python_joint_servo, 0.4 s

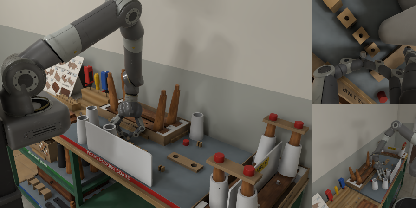R joints 13 58 31 107 -56 49 -111, 500 93 829, -21 -6 -98, -79 60 13, 0, tips 0 -15 157, 30 105 172, 0 8 159, -30 105 171. Torso joints 857. Base. Camera -206 -923 1515, 60 70 -39, 75 -66 0
arm.servo_j([0.226, 1.006, 0.538, 1.861, -0.983, 0.864, -1.934])
arm.gripper.move(0.000)
arm.move_thumb(0.000, -0.015, 0.157)
arm.move_index(0.030, 0.105, 0.172)
arm.move_middle(0.000, 0.008, 0.159)
arm.move_ring(-0.030, 0.105, 0.171)
torso.move(0.857)
base.move(0.000, 0.000, 0.000)

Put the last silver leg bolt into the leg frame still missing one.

arm.servo_j([0.234, 0.999, 0.540, 1.866, -0.981, 0.867, -1.944])
arm.move_thumb(0.000, -0.014, 0.156)
arm.move_middle(0.000, 0.004, 0.157)
